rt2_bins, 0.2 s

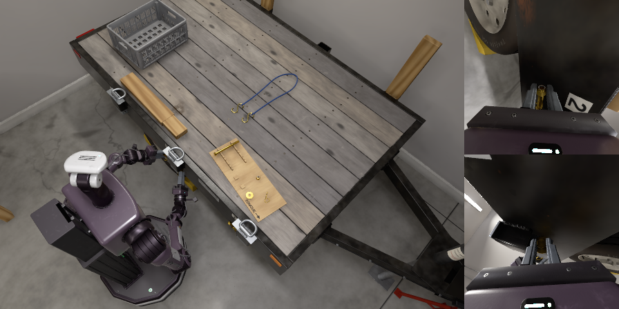R 437 109 633, 67 70 26, 37 -1 -93, 18. L 440 276 637, 80 -18 -56, 57 0 82, 20. Base. Camera 80 -594 2246, 36 33 -88, 73 -68 4

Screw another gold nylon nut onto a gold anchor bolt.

0 128 128 128 128 128 128 254 128 128 128 128 128 128 255 128 128 128
